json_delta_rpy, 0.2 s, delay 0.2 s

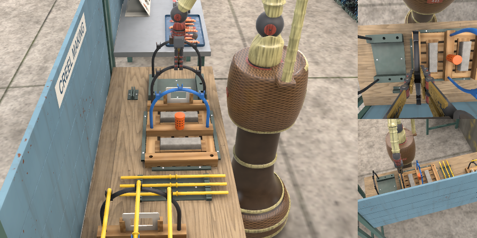R 452 -82 288, 0 0 -100, 0 100 0, 15. Base. Camera 532 1703 1324, -4 -79 -61, -100 4 1

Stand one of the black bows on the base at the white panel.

{"arm": {"grip": 0.23}}
